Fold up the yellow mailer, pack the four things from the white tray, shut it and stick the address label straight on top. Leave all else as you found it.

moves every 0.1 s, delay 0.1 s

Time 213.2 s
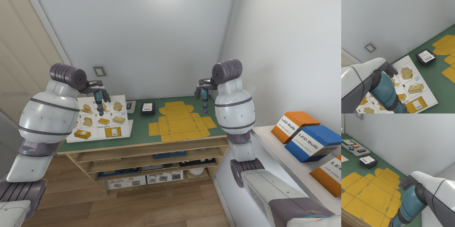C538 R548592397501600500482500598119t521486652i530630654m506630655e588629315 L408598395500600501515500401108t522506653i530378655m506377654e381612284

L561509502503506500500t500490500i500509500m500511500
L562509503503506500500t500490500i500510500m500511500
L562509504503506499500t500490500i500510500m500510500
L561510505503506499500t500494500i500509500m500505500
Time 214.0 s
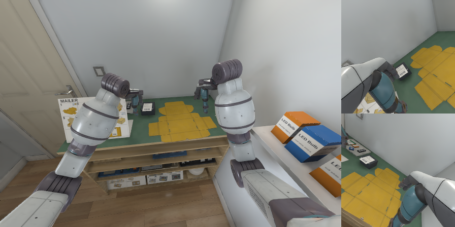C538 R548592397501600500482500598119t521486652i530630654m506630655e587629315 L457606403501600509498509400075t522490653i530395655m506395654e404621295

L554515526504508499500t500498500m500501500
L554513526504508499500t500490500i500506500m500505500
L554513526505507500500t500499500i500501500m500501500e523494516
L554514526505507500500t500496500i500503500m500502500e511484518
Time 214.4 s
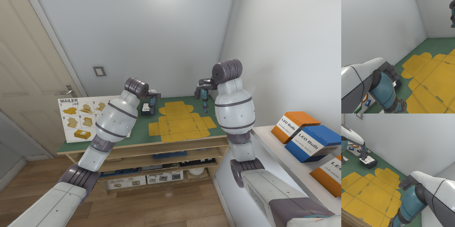C538 R548592397501600500482500598119t521486652i530630654m506630655e587629315 L480612414503599513487514402063t522483653i530399655m506398655e416620302

L554515526505507499500t500505500i500497500m500498500e504477520
L553515527505508499500e514483519
L552515526504508499500e527492516
L554515526504508498500e536496514
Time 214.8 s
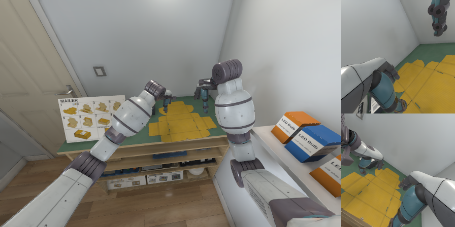C538 R548592397501600500482500598119t521486652i530630654m506630655e588629315 L502618425504598518476518405070t522487653i530397655m506397655e423613310

L552512525505507498500
L546511523505506499500
L532509515503505499500
L514505508
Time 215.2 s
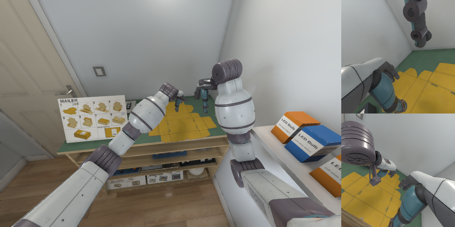C538 R547592397500600500482500598119t521486652i530630654m506630655e587629315 L520623434507597522468523408070t522487653i530397655m506397655e437610315

hold
hold
hold
hold
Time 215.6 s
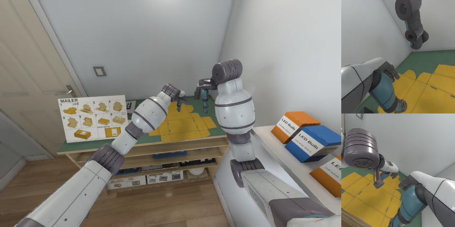C538 R548592397500600500482500598119t521486652i530630654m506630655e588629315 L521623435508597522468524408070t522487653i530397655m506397655e437610315

hold
L500500500 B501503500
B504509500
B507516499
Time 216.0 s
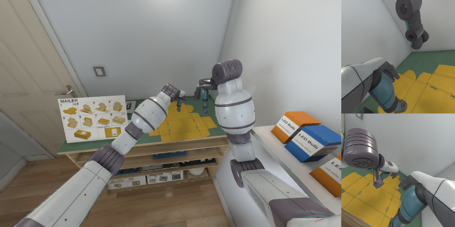C538 R547592397500600500482500598119t521486652i530630654m506630655e586629315 L521623435508597523468524408070t522487653i530397655m506397655e436611315

B509522498
L497501501500500500500 B511527498
B513531499
B515534499
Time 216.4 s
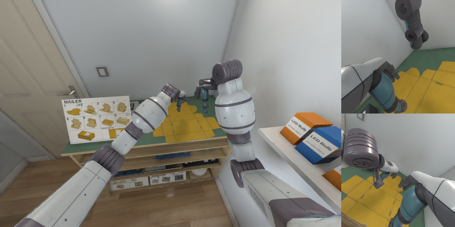C538 R547592397500600500482500598119t521486652i530630654m506630655e587629315 L521623434508597523468524408070t522487653i530397655m506397655e437611315

B515536498
B516537497
B516537498
B515536498
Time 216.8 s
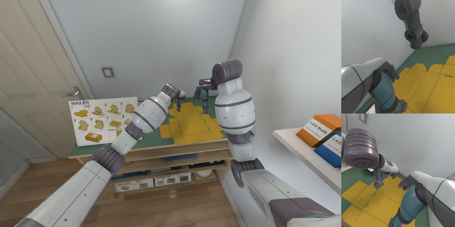C538 R548592397500600500482500598119t521486652i530630654m506630655e588629315 L521623434508597523468524408070t522487653i530397655m506397655e437611315

B514534498
B513530498
B511526499
B508521499
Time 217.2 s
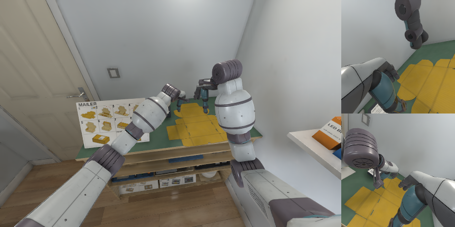C538 R548592397501600500482500598119t521486652i530630654m506630655e588629315 L521623434508597523468524408070t522487653i530397655m506397655e438611315

B506515499
B504509499
hold
hold
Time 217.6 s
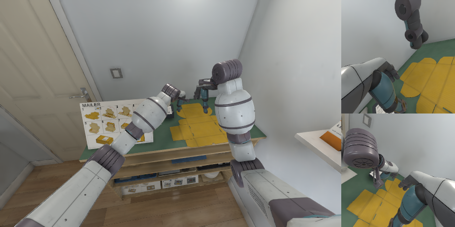C538 R548592397501600500482500598119t521486652i530630654m506630655e588629315 L521623434508597523468524408070t522487653i530397655m506397655e438611315

hold
hold
hold
hold
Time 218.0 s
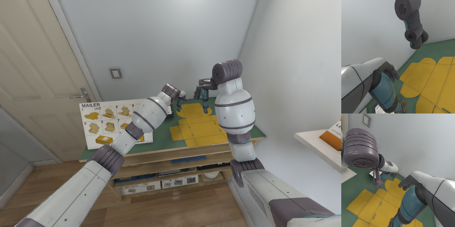C538 R548592397500600500482500598119t521486652i530630654m506630655e587629315 L521623434508597523468524408070t522487653i530397655m506397655e437611315

hold
hold
hold
R511507509501501500500t500502501i500498501m500497500e521496495 L501512502t500503500i500497500m500497500
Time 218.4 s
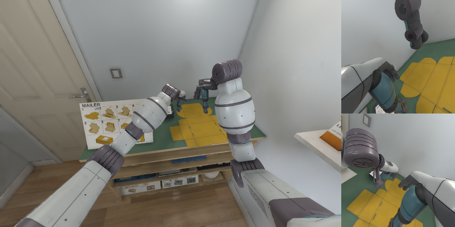C538 R548592397500600500482500598119t521486652i530630654m506630655e587629315 L521623434508597523468524408070t522487653i530397655m506397655e437611315

R522514519502503500500t500506501i500494501m500494500e532496490 L502525504t500506500i500494500m500494500
R536523529503505500500t500509501i500491501m500491500e530501485 L503541505t500509500i500491500m500491500
R542527535505506501500t500510501i500490500m500490500 L504547505m500493500
R546530538505507501500t500506500i500491500m500489500 L501549504t500505500
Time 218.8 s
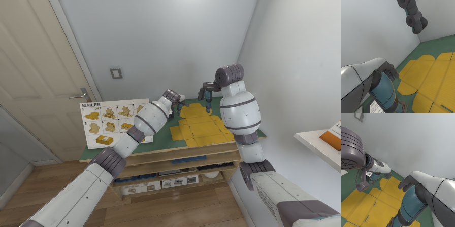C538 R560600408501600504488497599104t522496653i530619655m506621654e598629310 L522637436508597522468524408087t521495653i530388655m506388655e439615312

R545529538506507500500t500504500i500496500m500495500 L499542502t500502500
R546529538506507500500t500504500i500497500m500496500 L499524500
R546529537506507500500t500503500i500499500m500499500 L500509499
R546530537506506500500t500509501i500494500m500497500
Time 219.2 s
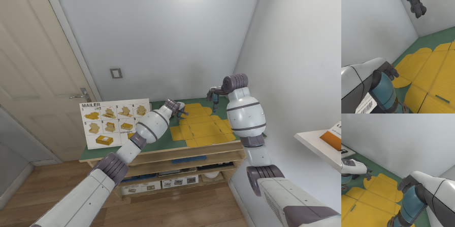C538 R578611423500600510497490599092t522501653i530614655m506614654e603630306 L522649437508597523468524408090t521497653i530387655m506387655e441619310

R546530538506506500500t500502500i500499500m500499500
R546531539506507499500t500505500i500497500m500498500
R546531539506507499500t500497499i500502500m500501500
R546530538506507500500
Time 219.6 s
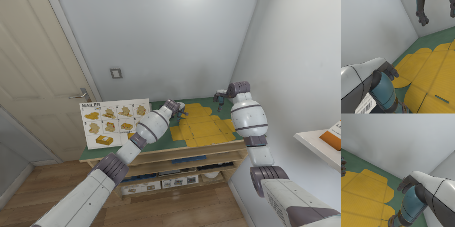C538 R596623440502599516506484599085t522506653i530611655m506613654e605629305 L522649436508597523468524408090t521497653i530387655m506387655e441619310

R545530537506507500500m500501500
R539534533506506499500
R532540527505505499500
R520545517
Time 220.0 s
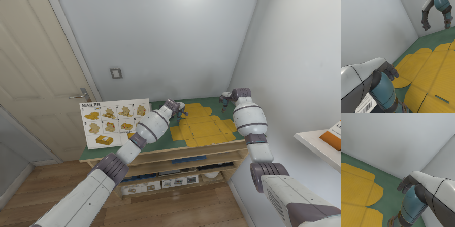C538 R613637453503598522514478597090t522503653i530613655m506614654e605627308 L522649437508597523468524408090t521497653i530387655m506387655e441619310

R510544508503502499500
R503530502502501499500
R501513500
hold
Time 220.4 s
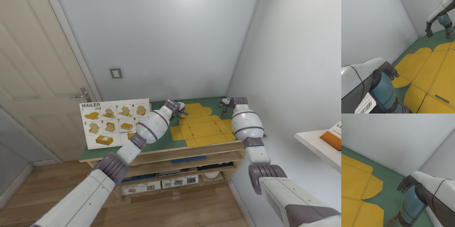C538 R615649456503597524515476596090t522503653i530613655m506614654e604629307 L522649436508597523468524408090t521497653i530387655m506387655e441619310

hold
hold
R500500500
R500503500 L500503501
